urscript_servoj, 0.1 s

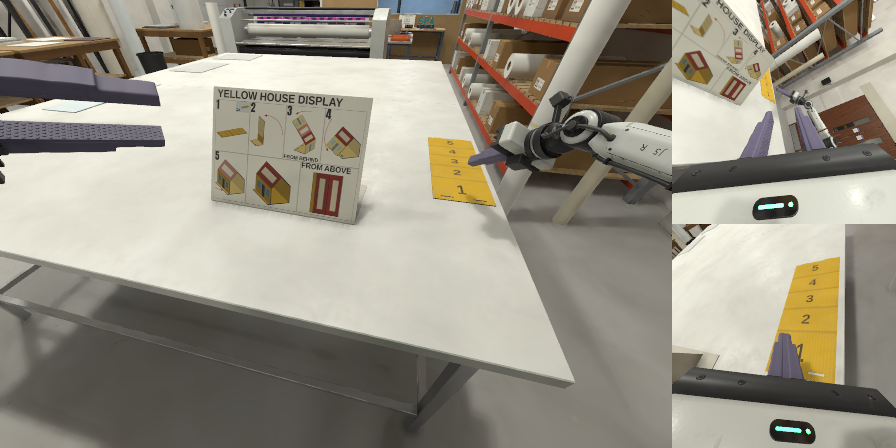R joints 94 45 -103 52 -66 33 14, 779 -376 1039, 76 23 -61, -8 -89 -44, 0. L joints 48 97 -24 126 -35 37 32, 426 196 1273, 55 -80 -24, -19 -40 89, 41. Torso joints 386. Base. Head 0 41. Camera 154 0 1363, 75 0 -66, 0 -100 0
servoj([1.6455, 0.7814, -1.7931, 0.8996, -1.1537, 0.5786, 0.2464]) # right
rq_move(255) # right
servoj([0.8415, 1.6998, -0.4189, 2.2058, -0.6191, 0.6402, 0.5627]) # left
rq_move(174) # left
set_torso([0.386])
set_base([0.000, 0.000, 0.0000])
set_head([-0.0016, 0.7223])

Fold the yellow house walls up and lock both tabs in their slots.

servoj([1.6028, 0.7161, -1.8489, 0.8270, -1.1938, 0.4676, 0.4343]) # right
rq_move(254) # right
servoj([0.8396, 1.6821, -0.4543, 2.2036, -0.5744, 0.6030, 0.5561]) # left
set_base([0.000, 0.000, -0.0002])
